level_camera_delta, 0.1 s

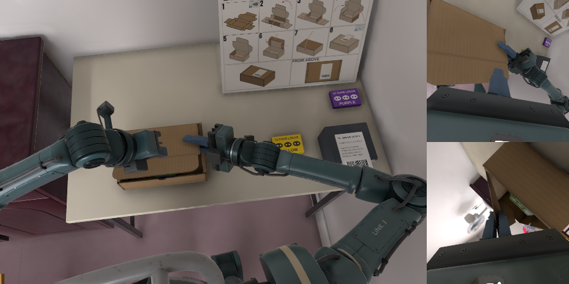R -72 812 339, -89 33 33, 10 83 -55, 7. L -123 699 268, 42 87 27, 88 -46 9, 0. Base. Camera 1709, -1 92 38, 100 1 0

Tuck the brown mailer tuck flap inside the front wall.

R501503500499500499497 L531515496506510502501 B500500500
